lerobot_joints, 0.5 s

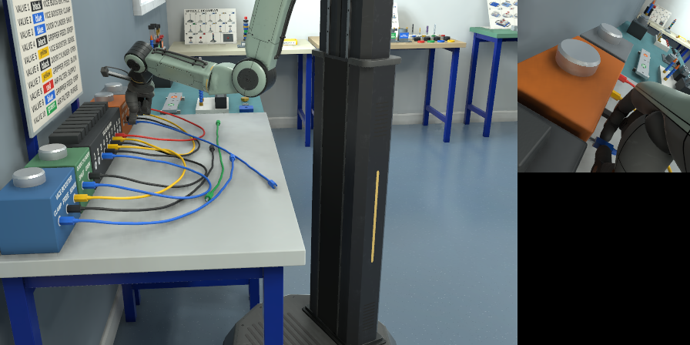R joints 46 9 94 -30 -80 69, 388 -451 900, 15 -5 -99, -39 -92 -1, 0, tips 22 41 129, 25 67 131, 8 54 76, -13 51 67. Torso joints 768. Base. Camera 803 1235 1357, -42 -84 -35, -89 46 -1
{"j1.pos": 46.4, "j2.pos": 8.8, "j3.pos": 93.9, "j4.pos": -29.9, "j5.pos": -80.2, "j6.pos": 68.8, "grip.pos": 0, "thumb_x.pos": 21.6, "thumb_y.pos": 40.9, "thumb_z.pos": 128.8, "index_x.pos": 25.1, "index_y.pos": 66.8, "index_z.pos": 131.3, "middle_x.pos": 8.2, "middle_y.pos": 53.8, "middle_z.pos": 75.6, "ring_x.pos": -13.3, "ring_y.pos": 51.5, "ring_z.pos": 67.3, "t1.pos": 768.5, "forward.pos": 0.0, "left.pos": 0.0, "turn_left.pos": 0.0}

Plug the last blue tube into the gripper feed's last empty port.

{"j1.pos": 48.9, "j2.pos": 3.0, "j3.pos": 101.1, "j4.pos": -28.9, "j5.pos": -80.3, "j6.pos": 65.9, "grip.pos": 0, "thumb_x.pos": 25.8, "thumb_y.pos": 51.4, "thumb_z.pos": 123.5, "index_x.pos": 26.6, "index_y.pos": 56.1, "index_z.pos": 124.7, "middle_x.pos": 8.2, "middle_y.pos": 54.8, "middle_z.pos": 74.1, "ring_x.pos": -13.8, "ring_y.pos": 52.0, "ring_z.pos": 66.8, "t1.pos": 768.5, "forward.pos": 0.2, "left.pos": 0.0, "turn_left.pos": 0.0}
